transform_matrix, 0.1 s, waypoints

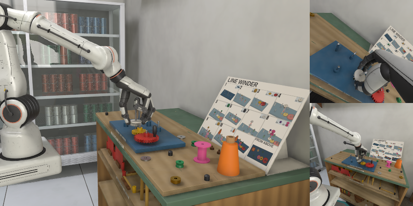R 470 -197 88, -1 0 -100, 98 -20 -1, 43, tips 21 35 176, 34 99 178, 9 98 177, -14 61 79, -31 59 72. Base. Camera -91 -1173 389, 55 81 -20, 83 -56 2
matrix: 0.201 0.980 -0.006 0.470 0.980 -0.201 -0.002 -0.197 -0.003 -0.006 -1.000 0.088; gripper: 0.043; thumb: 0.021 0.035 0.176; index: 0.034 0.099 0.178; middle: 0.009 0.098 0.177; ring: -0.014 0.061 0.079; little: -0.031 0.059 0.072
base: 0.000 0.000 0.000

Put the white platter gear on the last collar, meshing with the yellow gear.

matrix: 0.201 0.980 -0.005 0.470 0.980 -0.201 -0.004 -0.196 -0.005 -0.004 -1.000 0.074; gripper: 0.028; thumb: 0.024 0.053 0.172; index: 0.033 0.090 0.176; middle: 0.009 0.090 0.174; ring: -0.015 0.060 0.080; little: -0.030 0.058 0.073
